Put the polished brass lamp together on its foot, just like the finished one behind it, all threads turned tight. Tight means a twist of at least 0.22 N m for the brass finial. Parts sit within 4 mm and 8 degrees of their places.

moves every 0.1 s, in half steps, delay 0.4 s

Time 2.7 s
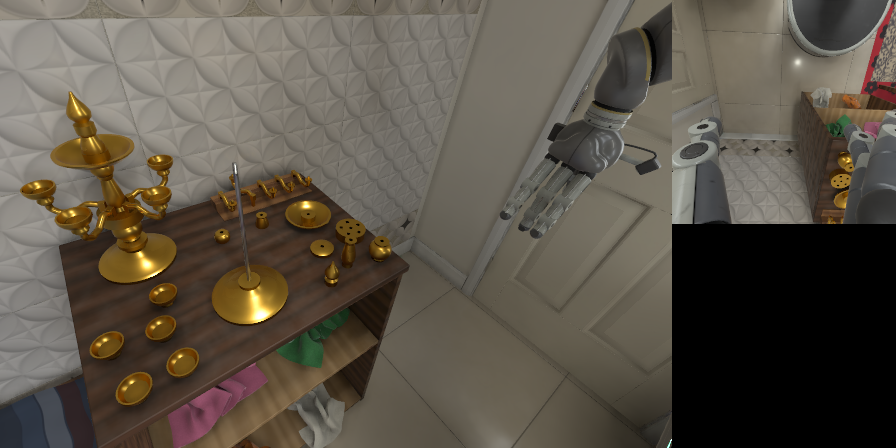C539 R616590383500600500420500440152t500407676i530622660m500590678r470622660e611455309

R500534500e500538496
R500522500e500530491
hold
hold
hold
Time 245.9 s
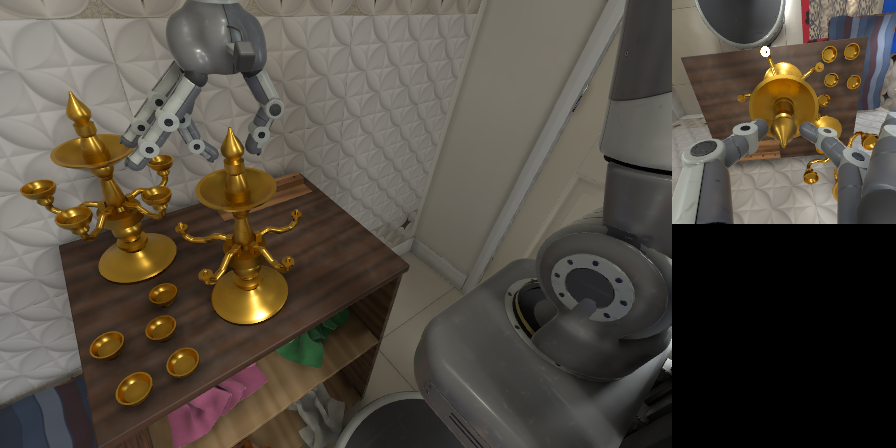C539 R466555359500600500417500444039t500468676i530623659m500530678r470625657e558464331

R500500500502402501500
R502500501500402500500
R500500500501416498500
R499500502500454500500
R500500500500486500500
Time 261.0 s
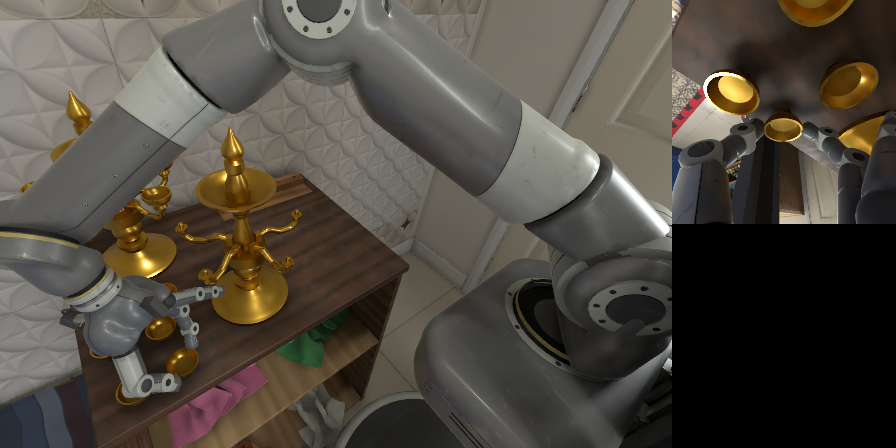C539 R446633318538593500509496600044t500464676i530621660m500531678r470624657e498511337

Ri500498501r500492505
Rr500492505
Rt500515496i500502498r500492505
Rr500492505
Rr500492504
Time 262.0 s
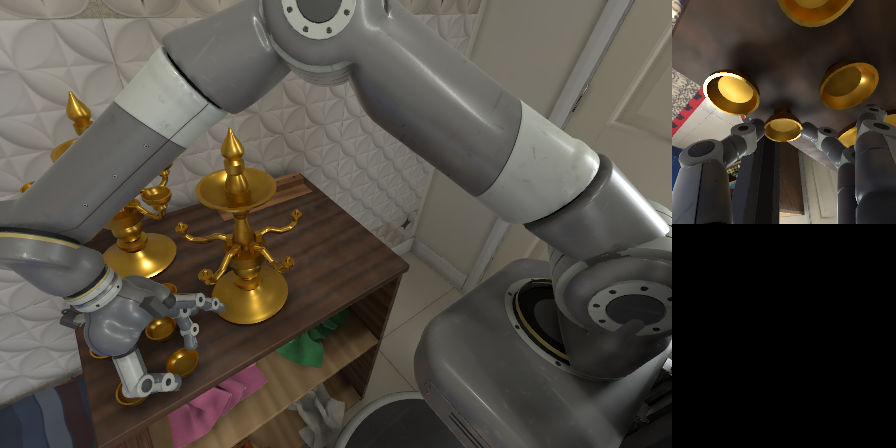C539 R446633318538593500509496600042t500465676i530602674m500530678r470599674e498511337

R503400506502462497500
R504394509502452497500e533446477
R508396514502446497500e539444480
R512396520502444497500e544442479
R516398525504446497500e549440482
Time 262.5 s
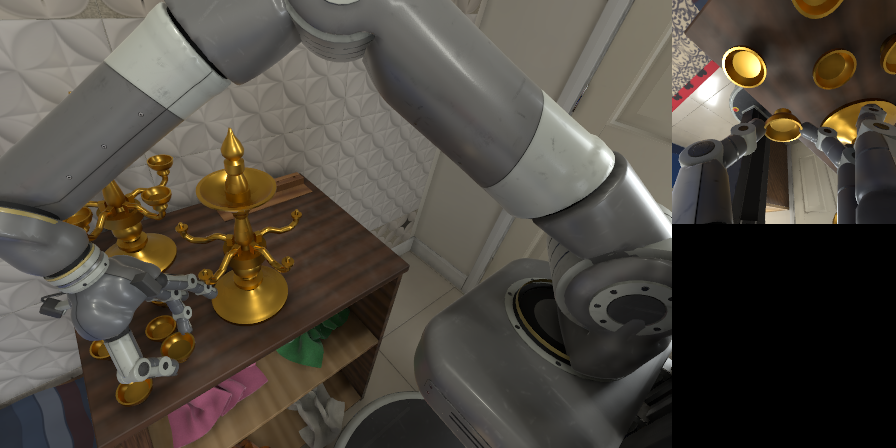C539 R446619318538593506495496600042t500465676i530602674m500530678r470595677e501505335

R525408537504452497500
R532422545502458497500
R535456545502472497500
R531490535502486497500
R517504519
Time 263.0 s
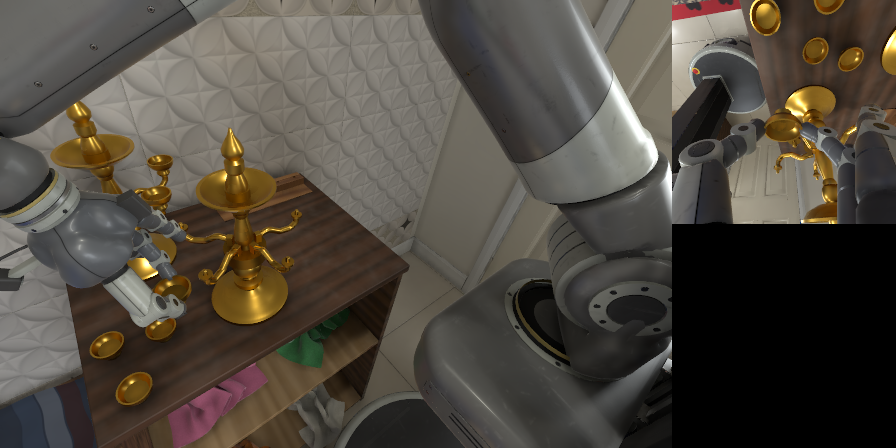C539 R449591324531592525448495585042t500465676i530602674m500530678r470594677e514488330

hold
R500500500
hold
hold
hold
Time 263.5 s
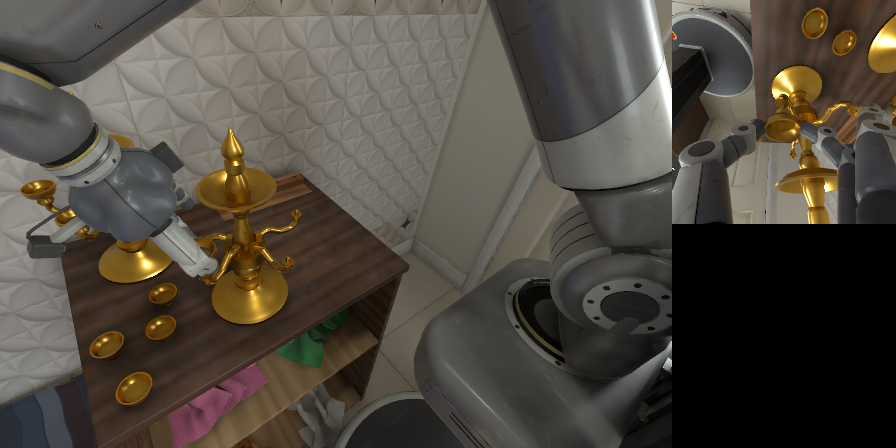C539 R456583333527591531433495574042t500465676i530602674m500530678r470594677e525479330

R501506498
R501514498
R500516500503500499500
R500514500
R500512500500500500500
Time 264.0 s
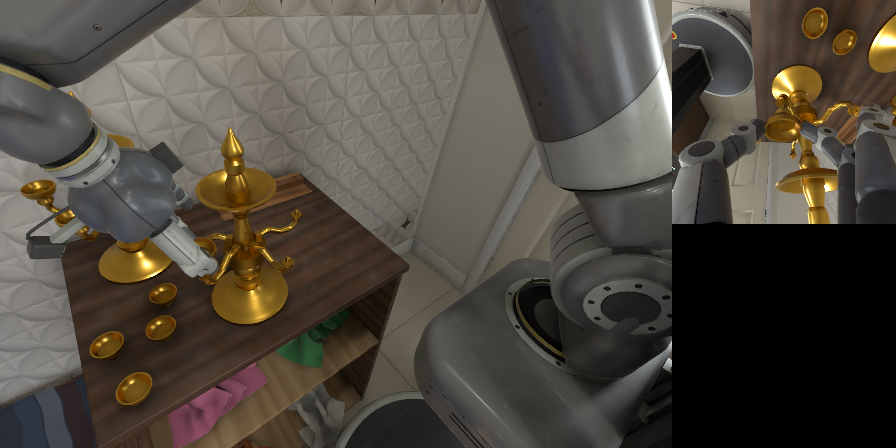C539 R456584333527591531433495574042t500465676i530602674m500530678r470594677e525479330

R502510501
hold
hold
hold
R500506500
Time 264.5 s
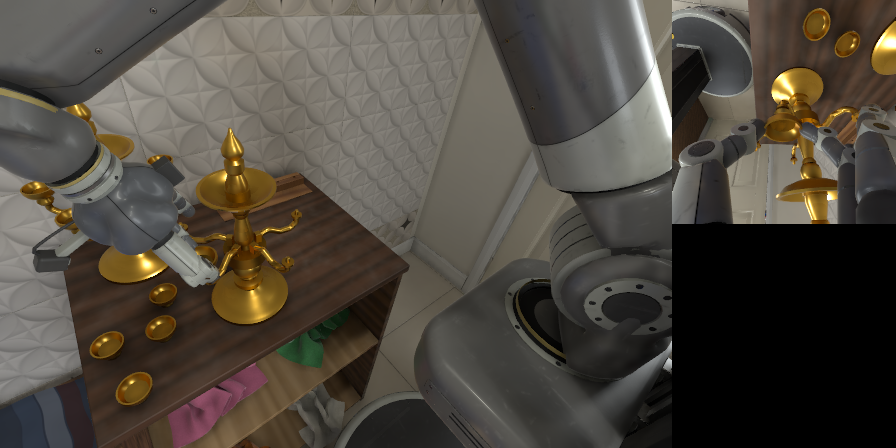C539 R456588333528591532433494574042t500465676i530602674m500530678r470594677e523480330

R500512500t500512497i500505497m500483495
R500510500t500504499i500502499m500494499
Rt500499500i500501500m500501500
Rt500498500m500502500
Rt500497500m500503500
Rt500496500i500498501m500503500
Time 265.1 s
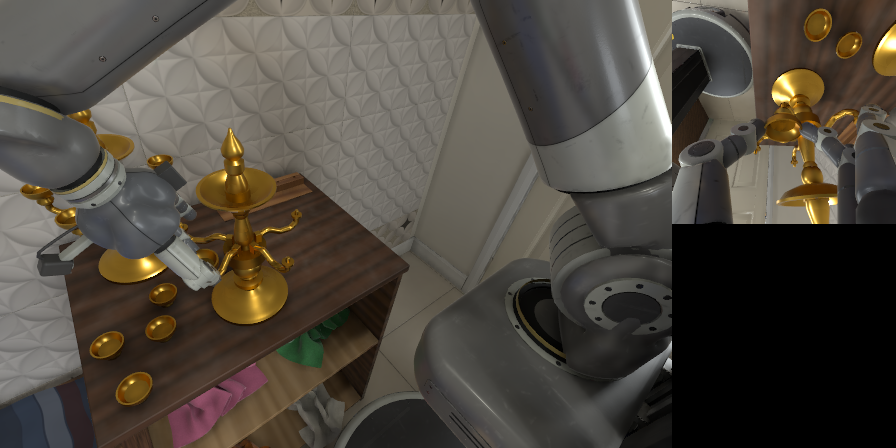C539 R456590333528591532433495574042t500465676i530602674m500531678r470594677e522481330

Rt500492500i500511493m500508500r500515492
Rt500495500i500517489m500506500r500522487
Ri500516489r500522486
Ri500510492r500515489
Ri500509493r500510492
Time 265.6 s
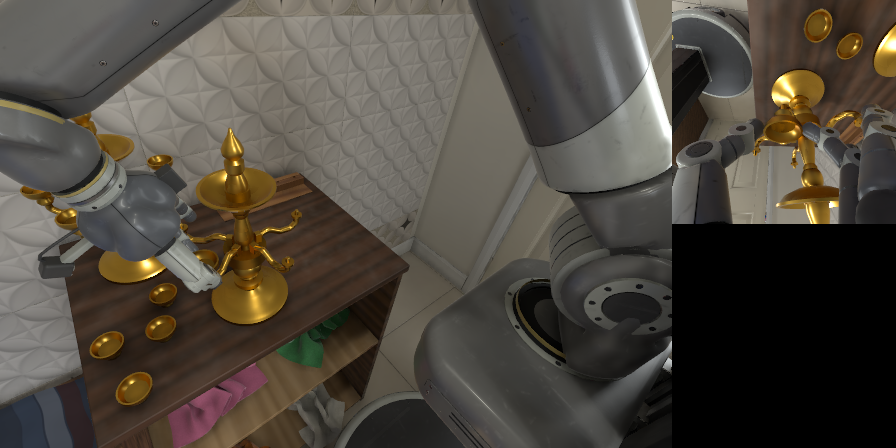C539 R456590333528591532433495574049t500462676i530602674m500534678r470594677e522481330

hold
Ri500504496r500504497
Rr500502498
R497500498i500503497m500501500r500501499
R483498486495494504500i500503497
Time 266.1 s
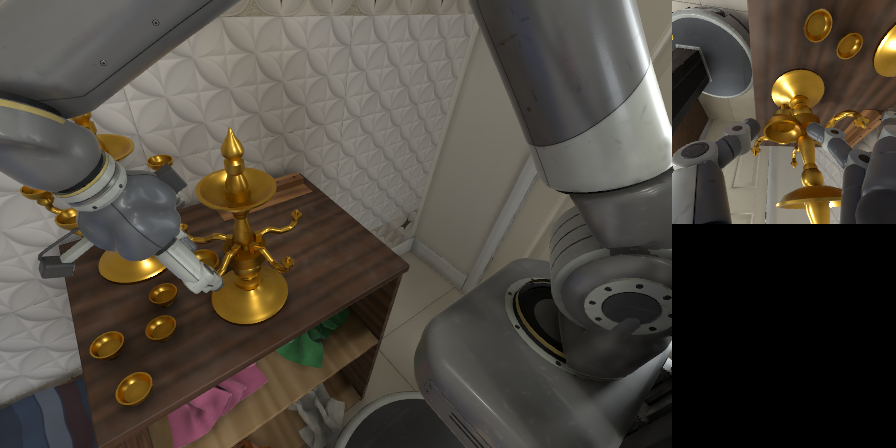C539 R456590333528591532433494574059t500457676i530620661m500540678r470620661e522481330

R465502472492486507500
R445522463484478512500r500505496
R428546460481472514500i500503497e473530524
R424562469481470514500r500503497
R420568478482472511500i500503497
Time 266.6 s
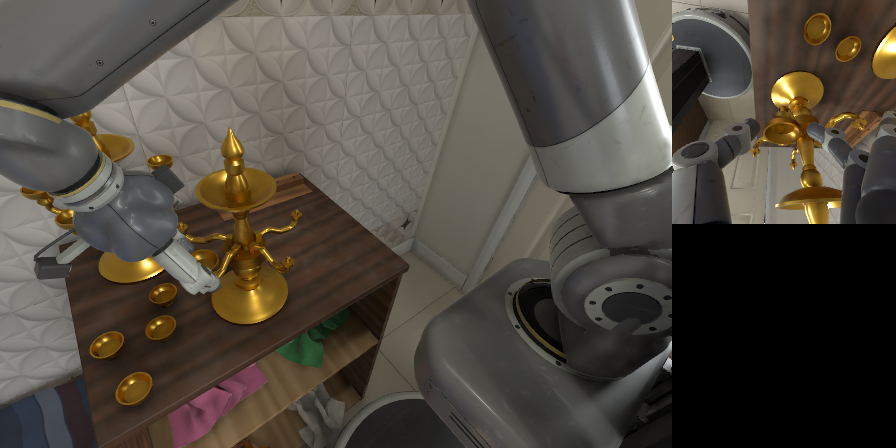C539 R455590331526591531432495573060t500457676i530621660m500540678r470622660e522481330

R421570486489482508500
R419574494495492504500i500503497
R421576502i500503497
R426574505501498503500i500503497
R442564505i500503497
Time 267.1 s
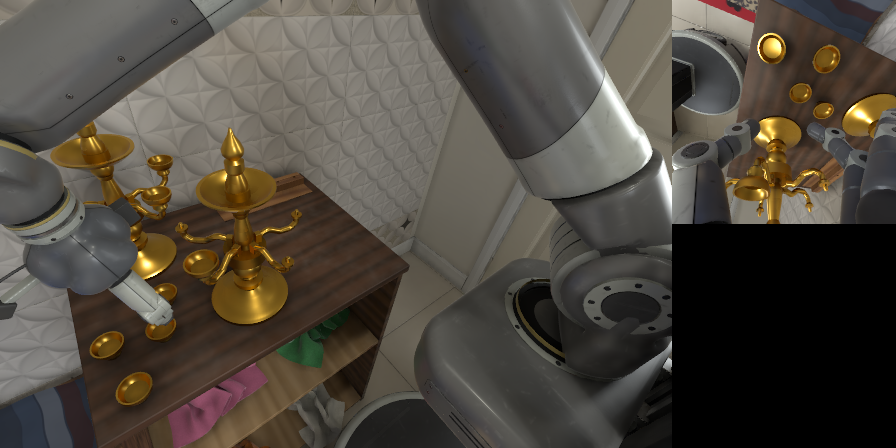C539 R436602323511597521417497555060t500457676i530619662m500541678r470625657e513491335

R461548504
R481526505i500505496
hold
R500500500
Ri500505496
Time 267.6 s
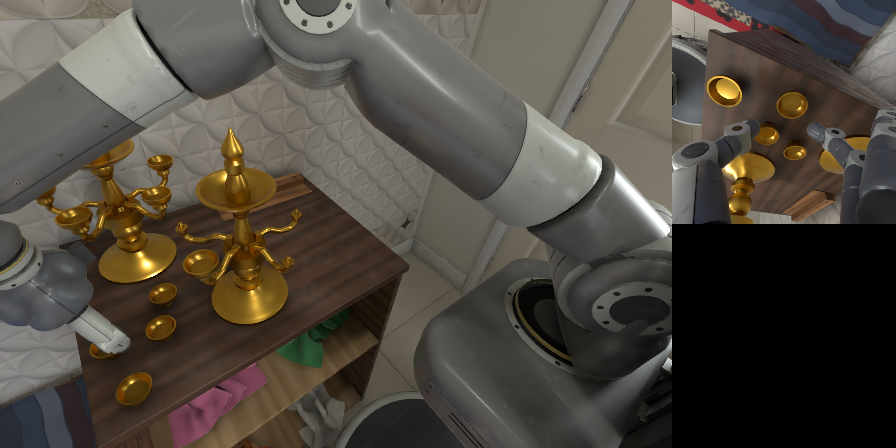C539 R416622322509598519414498552060t500457676i530616664m500541678r470625657e496512332

R500504500i500505496
R502520501
R502536501
R500536500e492524507
R500526500i500502498
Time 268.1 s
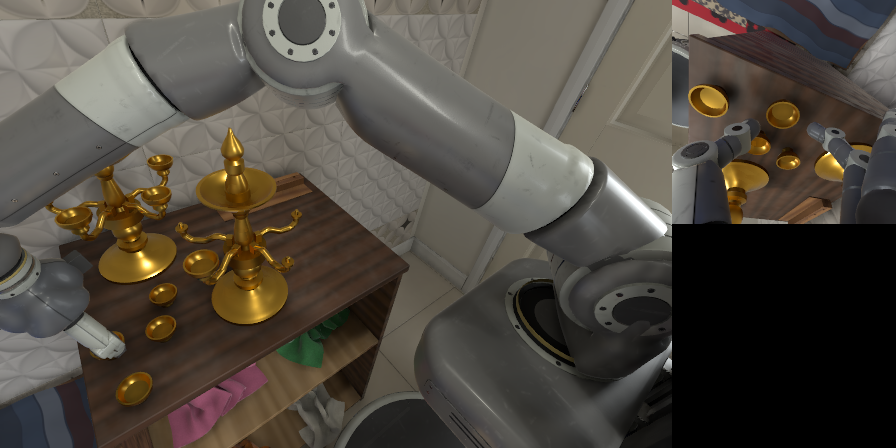C539 R413625323508598520414497551060t500457676i530621660m500541678r470625657e494515331

R502514501
hold
hold
Rt500504500i500502498m500496500
Rt500505500m500495500
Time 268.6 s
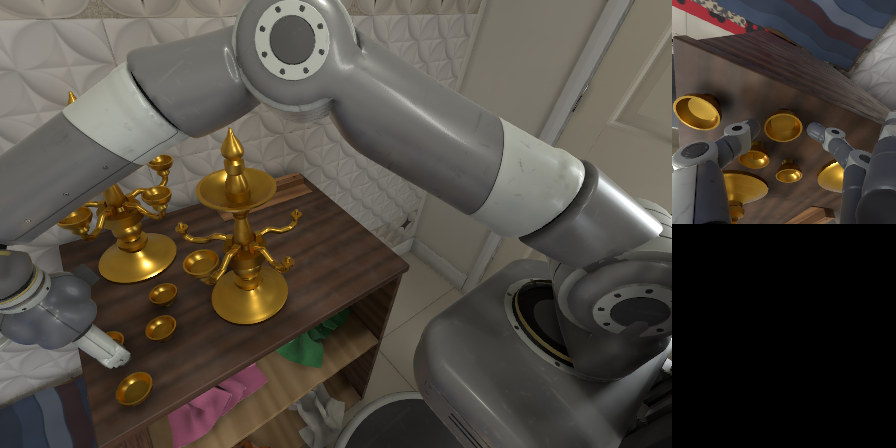C539 R413632323508598520414497552060t500457676i530623659m500541678r470625657e493520332

Rm500495500
Rt500505500m500495500
Rt500505500m500495500
Rt500505500m500495500
Rt500501500m500499500
Rt500505499i500502498m500491498r500497502
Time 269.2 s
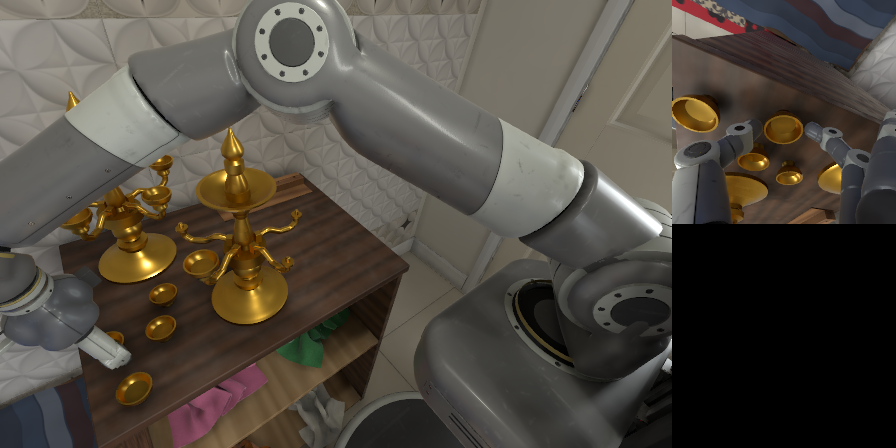C539 R413633323508598520414496551053t500461676i530622660m500537678r470625657e493520332

Rt500510497i500498502m500483495r500493506
Rt500515496i500494505m500477493r500493506
Ri500492506r500492506
Rt500515496i500491506m500478493r500492506
Ri500493505r500492506
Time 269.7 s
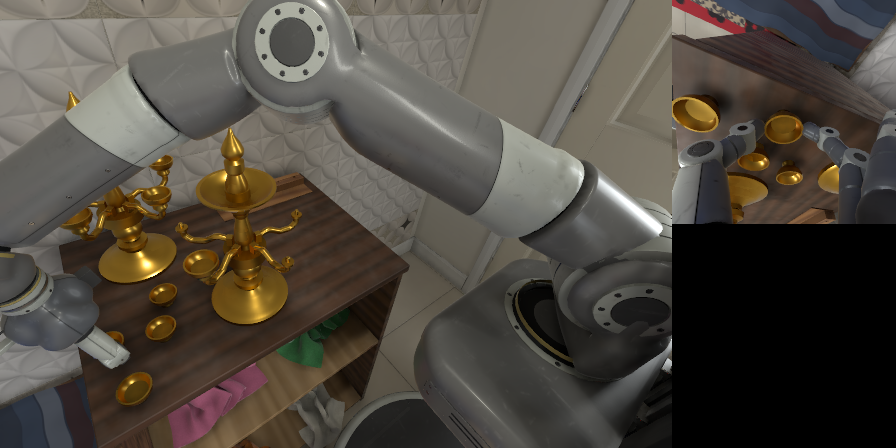C539 R413633323508598520414496551045t500464676i530621660m500533678r470623658e493520332

Ri500492505r500492505
Rt500515496i500492505r500492505
Rr500492505
Ri500494503r500492505
Ri500495502r500492504
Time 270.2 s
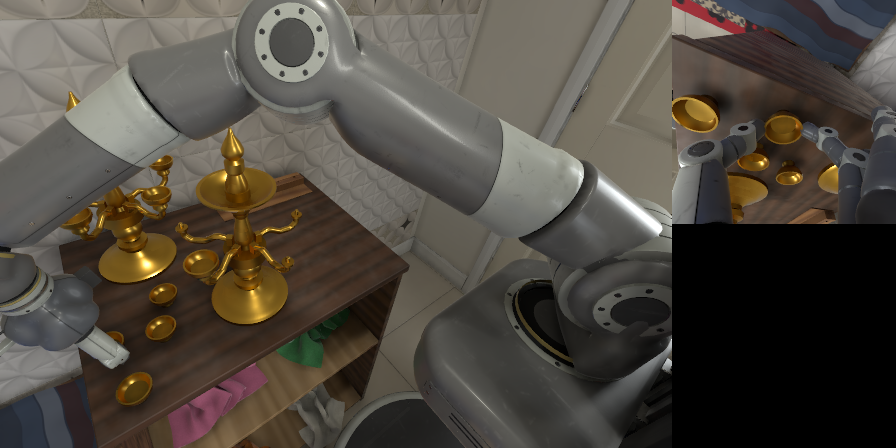C539 R413633323508598520414496551043t500465676i530610668m500531678r470611667e493520332

hold
Ri500495502r500495502
hold
R500498500
R500490500
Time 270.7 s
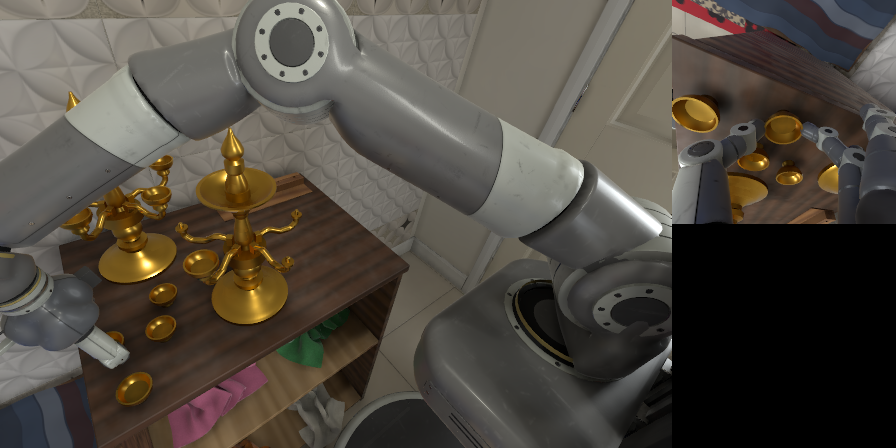C539 R413633323508598520414496551043t500465676i530600674m500531678r470599674e493520332

R502478501
R510458499500504500500
R518440496500512500500
R532422495500524500500
R548412497500538500500
R557408500500548500500
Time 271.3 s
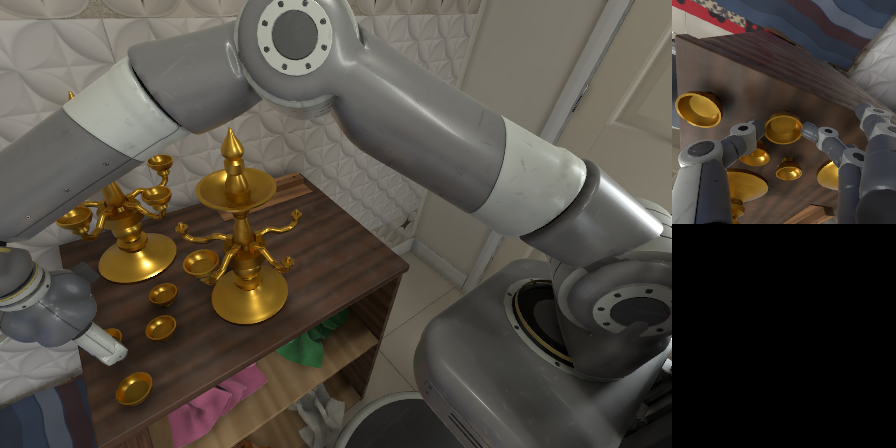C539 R414630323508598520414496552043t500465676i530596676m500531678r470596676e493518332

R559410505499554497500e548438513
R552410518499558497500
R542410531499560497500
R531412547499560497500
R519418564499556497500
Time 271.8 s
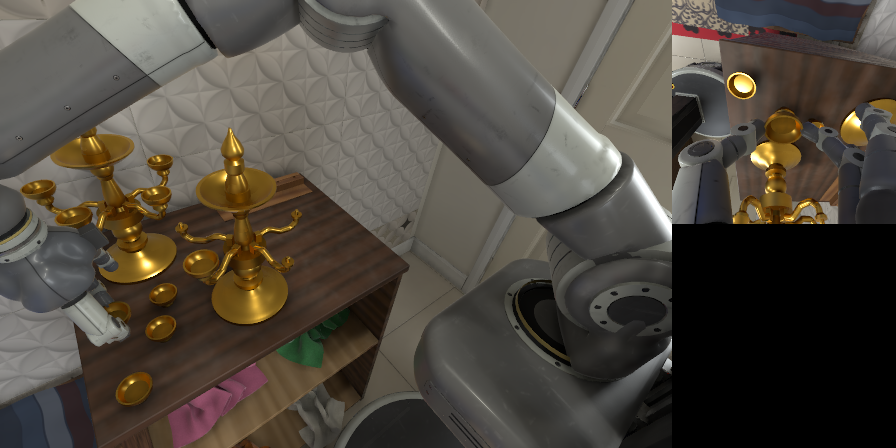C539 R425607322512598517435495576043t500465676i530596676m500531678r470596676e503502333

R511434582498552495500
R509450594499546493500
R511474603501532494500
R513494599500518496500
R513512579
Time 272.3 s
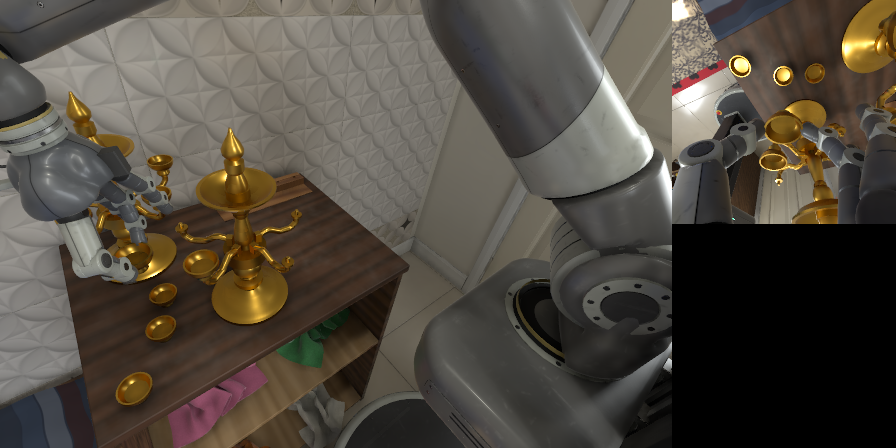C539 R434584334520598507484496599043t500465676i530596676m500531678r470596676e515489336

R509520553501502498500e501514528
R505516524
R502504508
hold
hold
